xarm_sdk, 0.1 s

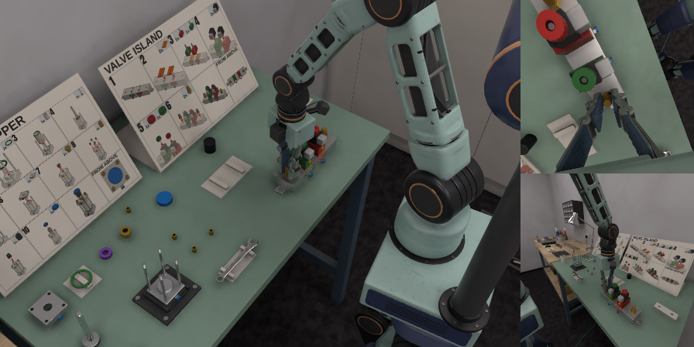R 387 -113 56, 0 0 -100, -93 36 0, 17. Base. Camera 8 765 1115, 31 -59 -75, -89 -46 0
arm.set_servo_cartesian([387.2, -113.3, 55.9, -179.9, -0.2, -111.1])
arm.set_gripper_position(106)
base.move(0.0, 0.0, 0.0)

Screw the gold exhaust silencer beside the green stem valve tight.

arm.set_servo_cartesian([387.2, -113.3, 56.9, -179.9, -0.2, -138.6])
arm.set_gripper_position(66)
base.move(-0.1, 0.0, 0.0)
